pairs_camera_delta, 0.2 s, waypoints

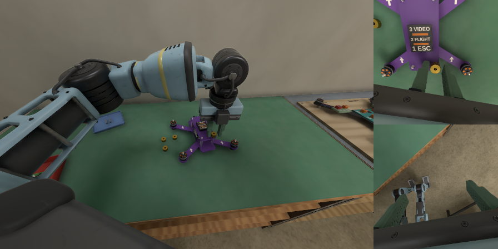R 394 115 140, 0 72 69, 95 22 -24, 110. L 93 27 420, 0 73 68, 100 -2 2, 25. Base. Head 19 44. Camera 386, 0 -72 -69

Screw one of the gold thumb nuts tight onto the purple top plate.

R: position x=+0 y=+0 z=+0 | L: position x=+0 y=-1 z=+1 rotation rx=+0.0 ry=-21.7 rz=-20.0 | base forward=+0 left=+0 turn_left=+0.0
